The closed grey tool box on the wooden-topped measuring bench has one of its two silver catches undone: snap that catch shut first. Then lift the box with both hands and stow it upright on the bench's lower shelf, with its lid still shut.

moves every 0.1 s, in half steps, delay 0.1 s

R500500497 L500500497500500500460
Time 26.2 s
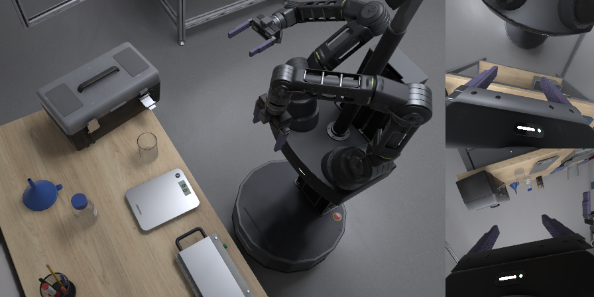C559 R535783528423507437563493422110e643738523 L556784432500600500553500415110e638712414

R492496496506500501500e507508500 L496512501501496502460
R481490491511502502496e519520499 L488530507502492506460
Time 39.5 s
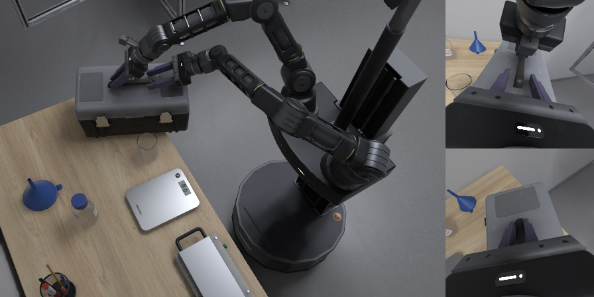C559 R423800488436576491486500599022e547726516 L453799492408538487486500599044e571764438

hold
hold
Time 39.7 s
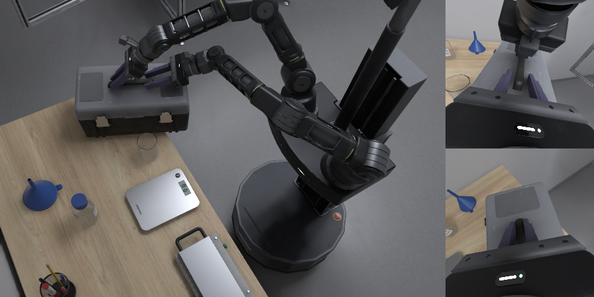C559 R423800488436576491486500599022e547726516 L451799492408538487486500599041e571765438

L504496499500500500460
hold
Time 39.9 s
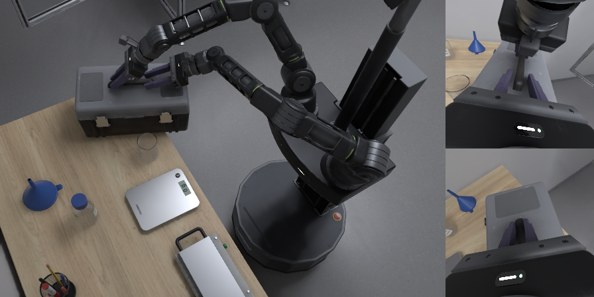C559 R423800488436576491486500599022e547726516 L451799492408538487486500599037e571765438

hold
hold
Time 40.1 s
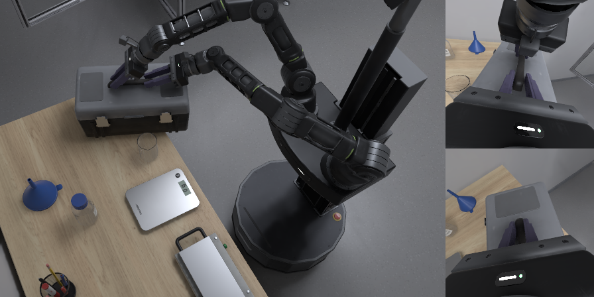C559 R423800488436576491486500599022e547726516 L451799492408538487486500599022e571765438

hold
hold
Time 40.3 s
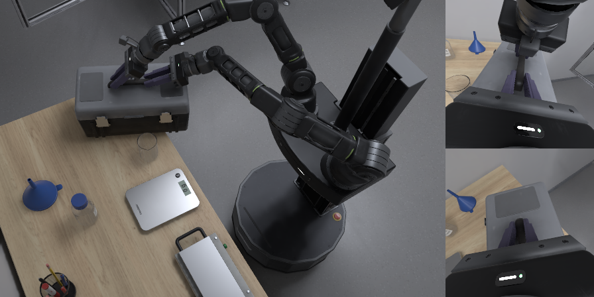C559 R423800488436576491486500599022e547726516 L451799492408538487486500599022e571765438

R506496498 L503496500
R506482498 L503480500
R510464500500504500500 L508464501500502500500
R531452509500512500500 L530452503501510502500
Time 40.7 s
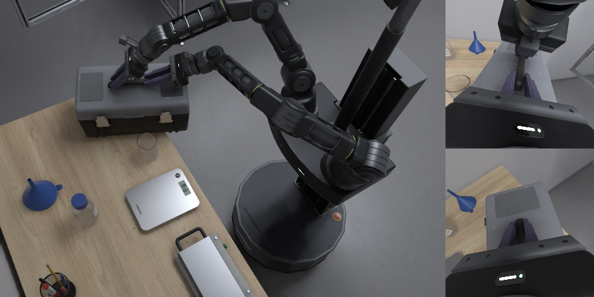C559 R424799489437577491486500599022e547726516 L451798492409539487486500599022e572764438

R557452518500520503500 L554452503501518504500
R580466525498526501500 L578466505501526504500
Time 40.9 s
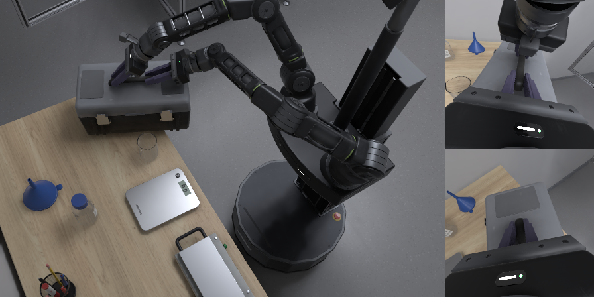C559 R427795491436577495492500600022e553722516 L455794492408539492491500600022e573757430

R592480532498530501500 L589478507500530503500
R598486535498532501500 L592486507500532503500
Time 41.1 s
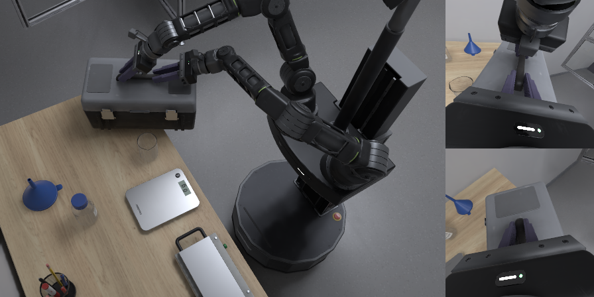C559 R436793494436577502502500600022e561719518 L464792493408538502502499600022e575749419

R599488534498532501500 L592486507498532501500
R601488533500532500500 L591486506498532501500
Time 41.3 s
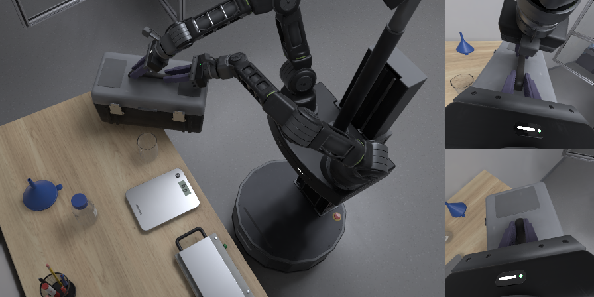C559 R446793498436577510515500599022e569717520 L474792493409538514515499599022e579744410

R601488530500532500500 L590486504500532503500
R601488530500534500500 L588488502500532503500
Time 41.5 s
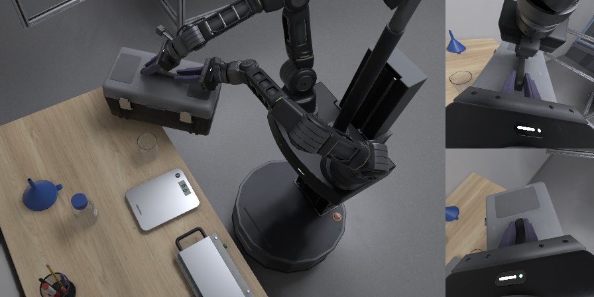C559 R454793501438577516524500597022e572716522 L482792494410539522524499597022e581742406

R602488527498532501500e566496509 L587488504500532503500
R600488526498532501500 L584488503500530503500
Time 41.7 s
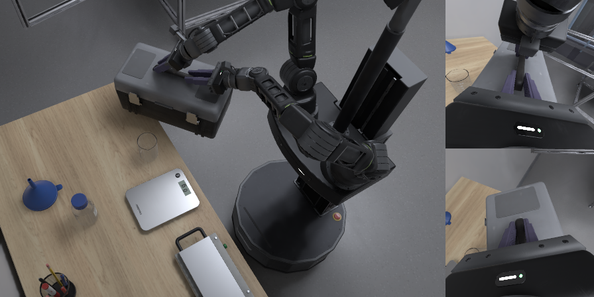C559 R468792505441577526539499592022e583715524 L494791494415539536539499592022e588737395

R600488526500532500500 L583488502500530503500
R591484520500528500500 L573488501500528503500
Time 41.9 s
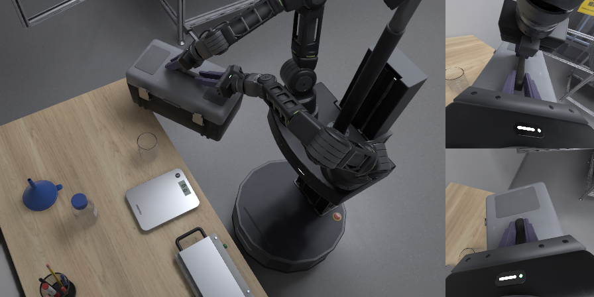C559 R478792509445577533550499586022e589716525 L503791494420538546550499587022e593735389

R575484515500522503500 L560490501500522503500
R556488509498516501500 L543492501500516503500
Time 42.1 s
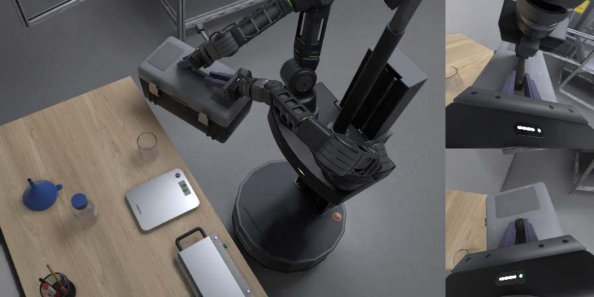C559 R487792511449577538559499581022e595716526 L510791494425538554559499581022e596735385

R538488505500512500500 L528494502500510503500
R520488500 L516494501
